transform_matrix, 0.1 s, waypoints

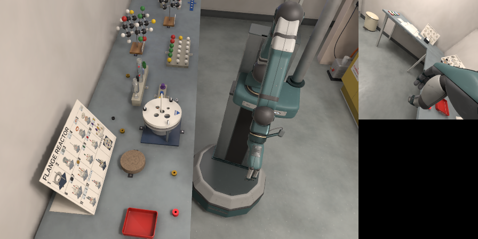R 532 38 247, 1 0 -100, 100 5 1, 28, tips 15 25 124, 21 68 125, 4 68 125. Base. Camera 1173 -94 1173, -65 -17 -74, -31 95 5
matrix: -0.050 0.999 0.007 0.532 0.999 0.050 -0.001 0.038 -0.002 0.007 -1.000 0.247; gripper: 0.028; thumb: 0.015 0.025 0.124; index: 0.021 0.068 0.125; middle: 0.004 0.068 0.125
base: 0.000 0.000 0.000

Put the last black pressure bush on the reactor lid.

matrix: -0.058 0.998 0.005 0.530 0.998 0.058 -0.002 0.026 -0.003 0.005 -1.000 0.246; gripper: 0.029; thumb: 0.015 0.024 0.124; index: 0.021 0.069 0.125
base: 0.000 0.000 0.001
